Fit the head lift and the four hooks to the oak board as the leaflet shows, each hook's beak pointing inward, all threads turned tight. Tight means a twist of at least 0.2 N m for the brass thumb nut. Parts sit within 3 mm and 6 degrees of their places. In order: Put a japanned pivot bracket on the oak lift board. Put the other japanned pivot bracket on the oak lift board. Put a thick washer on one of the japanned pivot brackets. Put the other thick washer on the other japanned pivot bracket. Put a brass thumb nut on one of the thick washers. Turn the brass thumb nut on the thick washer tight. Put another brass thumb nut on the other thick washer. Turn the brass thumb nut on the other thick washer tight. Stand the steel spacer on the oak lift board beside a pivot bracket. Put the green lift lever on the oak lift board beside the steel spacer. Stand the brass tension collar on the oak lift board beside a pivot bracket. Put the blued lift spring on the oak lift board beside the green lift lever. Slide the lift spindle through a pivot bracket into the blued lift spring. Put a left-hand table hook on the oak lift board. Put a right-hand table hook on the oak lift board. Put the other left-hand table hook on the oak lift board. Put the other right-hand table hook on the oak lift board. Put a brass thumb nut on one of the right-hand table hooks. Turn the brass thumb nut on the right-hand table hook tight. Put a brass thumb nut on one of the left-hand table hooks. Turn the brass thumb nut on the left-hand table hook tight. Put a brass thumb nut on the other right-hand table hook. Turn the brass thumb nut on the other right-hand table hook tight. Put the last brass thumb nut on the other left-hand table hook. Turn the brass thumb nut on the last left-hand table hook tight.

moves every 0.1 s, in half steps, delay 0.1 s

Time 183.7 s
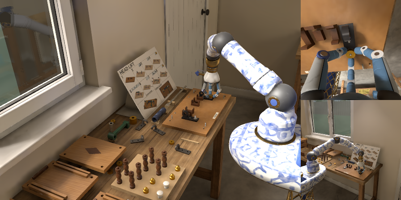C528 R579716650500600501586500552025t500480646i518509645m482511646e576614578

R500500500500400500500e519490507
R500500500500482500500t500503499i497499499m504497498
R500500500498570501500t500509497i492496496m511493496
R500500500498610501500t500513495i487493493m515491493
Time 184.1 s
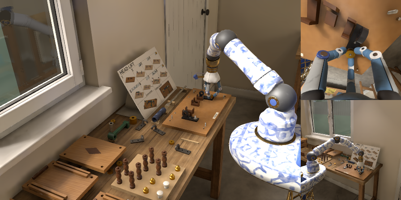C528 R579716650500600500561500579023t500480646i516509646m483510646e579612580

R500500500500618500500i487493492m514491492
R500500500500616500500m513490492
R500500500500616500500i487495493
R500500500500616500500e474522491
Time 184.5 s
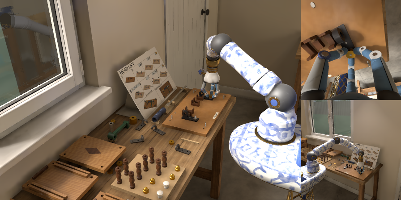C528 R579716650500600500599500514019t500482646i515507645m485511646e574616578

R500498500500618500500t500508497i490497496m510492495
R500498500498616501500t500502499i496499499m503497499
R500498500500600500500t500499500i501500500m499500500
R500498500500518500500t500498500m499500500
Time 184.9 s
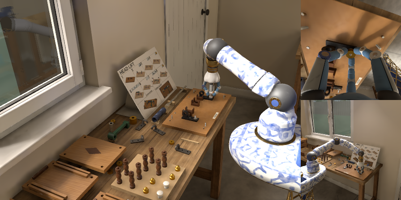C528 R579716650500600500566500425021t500482646i516508646m484511647e569620577

R500494500500430500500t500498500i501501499m499500499e508488501
R500494500502390499500i501501499m499500499
R500498500502384499500t500499500
R500500500500384500500m500501500
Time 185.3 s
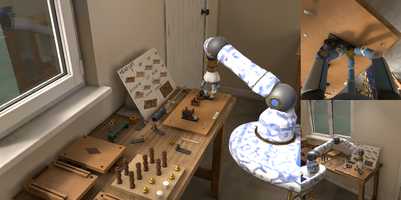C528 R579715650500600500590500455025t500480646i517509645m482512646e570619577

R500502500500382500500
R498502501500382500500t500499500i501501501m498500501
R500504500502384499500t500502500i500501501m500498500
R500502500500384500500t500504500i498500501m503496500e521486506
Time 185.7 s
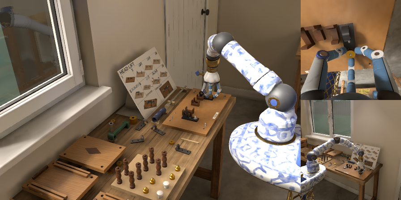C528 R579716650500600500585500552026t500479646i518509646m482512646e576614579

R500500500500402500500i497499501
R501498502500484500500t500501499i498500499m502499499
R501498502500570500500t500506497i494497496m508497496
R498500501500608500500t500511495i489494493m513494493
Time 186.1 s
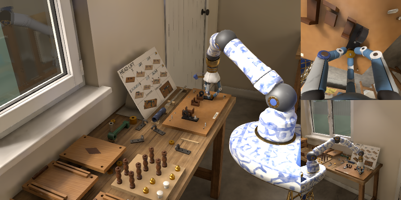C528 R579716650500600500561500579023t500480647i516509646m483509646e579612580

R500500500500616500500t500512495i488493494m513493493
R500500500500618500500i489495495m512491493
R500498500500618503500
R500498500501616502500e475522492
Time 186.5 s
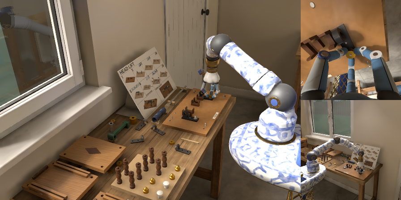C528 R579716650500600500600500503019t500482646i515507645m485511645e574616578

R500498500500616500500t500507497i491497496m508492495
R500500500500616500500t500502499i497499499m503497499
R500500500498608501500t500499500i501500500m499500500
R500500500498568501500t500498500i501500500m499500500
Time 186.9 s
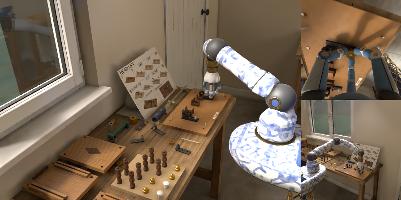C528 R579716650500600501566501424021t500482646i516508645m484512646e569620576

Rt500498500i501501500m498500500
hold
hold
R499496498502450499500
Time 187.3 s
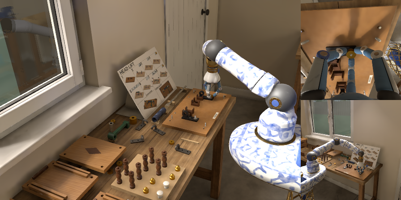C528 R579716651499600500550501413025t500480646i518508645m482512646e568622576

R499494498502402499500i499501499m501500499e511482501
R502494499500386500500
R501498502500384500500
R501500502502384499500
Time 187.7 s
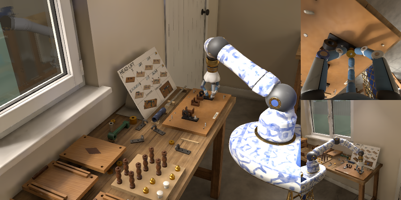C528 R579715650500600500594501465024t500480646i517510645m483512645e570619577

R500502500502382499500i500499500
R499502498500382500500
R500502500500384500500t500501501i501501502m497500501e519488507
R500500500502384499500t500503501i502502502
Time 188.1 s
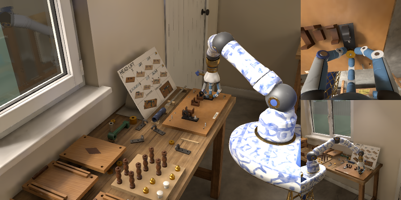C528 R579716650500600500585500552025t500480646i517509645m483512645e576614579

R500500500502400499500t500503499i497499499m503496499
R500500500500484500500t500507496i491495496m510493496
R500500500498572501500t500510494i487493493m514492493
R500500500498608501500t500509496i491495496m510494495
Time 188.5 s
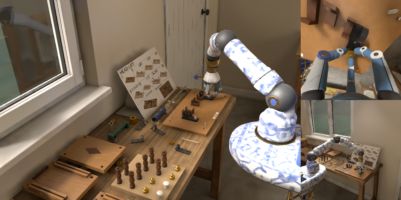C528 R579716650500600500562500579021t500481646i515508645m484510645e579612579

R500500500498616501500t500509496i491495495m511492494
R500498500500618500500m510492495
R500498500500616500500
R500500500500616500500
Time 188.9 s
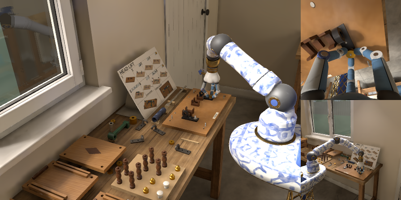C528 R579716650500600500600500503020t500482646i515508644m484510645e574616578

R500500500500616500500t500507497i493496497m508494496e475524492
R500500500500616500500t500502499i497499499m503498499
R500498500498608501500t500499500i501500500m499500500
R500500500498568501500t500499500i501501500m498500500
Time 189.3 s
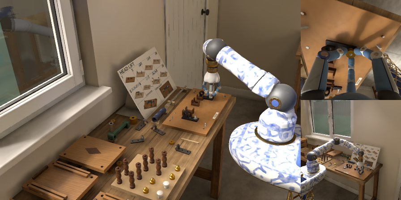C528 R579716650500600500566500425021t500481646i516508645m484511645e569621576

R500500500500524500500
hold
hold
R500498500500450500500i498500499m501500500
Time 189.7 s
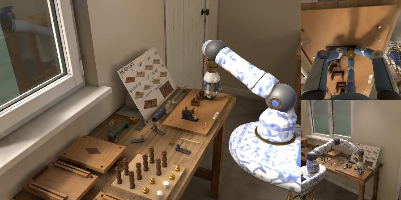C528 R579716650500600500549500413024t500480646i517509645m482511645e568622576

R500494500502402499500e511482501
R500494500502388499500
R500498500500388500500
R500500503500386500500
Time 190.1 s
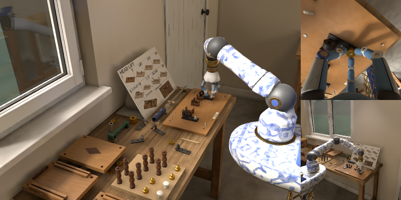C528 R579715650500600500593500464023t500480646i516510644m483511645e570619576

R500502500502386499500
R500502500502386499500i500499500
R500504500500386500500e521488509
R500502500500386500500
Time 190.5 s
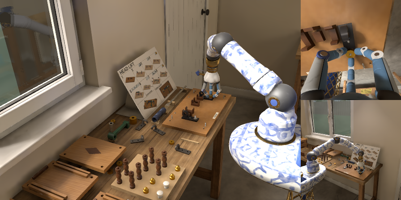C528 R579716650500600501587500548023t500480646i516510644m483511646e575615578

R500500500500394500500t500498501i502501502m498500501
R500498500500434500500i500500502
Rt500503499i498499500m504497499
R500500500500498500500t500513495i487492493m515491493
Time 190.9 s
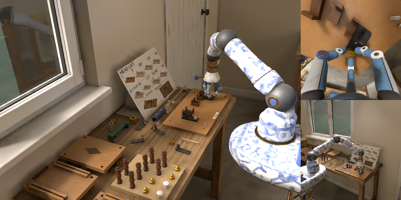C528 R579716650500600500543500590026t500479647i517510646m481511646e580612580

Rt500501500i499500500m501500500
Rt500503499i495497498m504497498
Rt500511494i486492492m514492492
Rt500519490i477486485m524486485
Rt500519490i477487485m524486485
Rm523486485
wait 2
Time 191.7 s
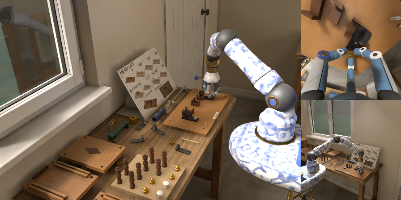C528 R579716650500600500543500590018t500482645i514509645m485509645e580612580

R500498500500518500500
R500498500500552500500
R500498500500574500500
R499500498500580500500t500519490m520485486
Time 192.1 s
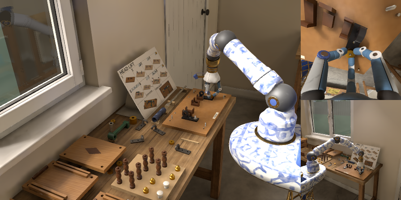C528 R579716650500600500565500576018t500482645i514508645m486510645e579613580

R499500498500572500500
R497498500500556500500
R498498501500544500500
R498500501500540500500m519482485
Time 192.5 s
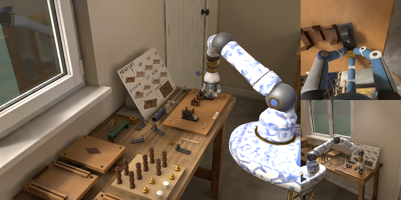C528 R579716650500600500593500536018t500482645i515507645m487511645e575615579

R498498501501540502500
R498498501501540502500e488508495
R498500501500540500500i476490485m518481485
R498500501500540500500
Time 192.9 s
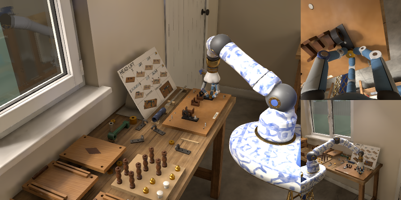C528 R579716650500600500599500510018t500482645i515506645m487511645e573616578

R498498501500534500500m517480486
R498498501500524500500
R498500501500518500500i475492485m516478485
R498500501500514500500
